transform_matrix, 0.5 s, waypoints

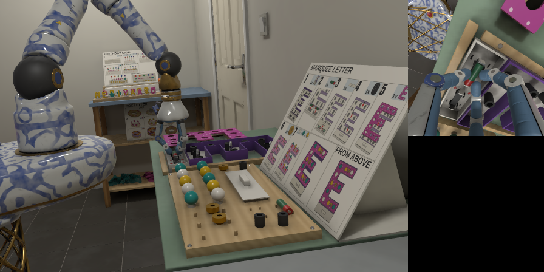R 416 8 14, 0 0 -100, 91 -41 0, 16, tips 0 -18 146, 12 8 145, -12 8 145. Base. Camera -128 -1035 304, 51 83 -21, 84 -54 -7
matrix: 0.405 0.914 -0.003 0.416 0.914 -0.405 -0.003 0.008 -0.004 -0.002 -1.000 0.014; gripper: 0.016; thumb: 0.000 -0.018 0.146; index: 0.012 0.008 0.145; middle: -0.012 0.008 0.145
base: 0.000 0.000 0.000

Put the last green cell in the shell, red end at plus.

matrix: 0.406 0.914 -0.004 0.412 0.914 -0.406 -0.003 -0.031 -0.005 -0.003 -1.000 0.058; gripper: 0.036; thumb: 0.000 -0.026 0.147; index: 0.023 0.013 0.147; middle: -0.023 0.013 0.147
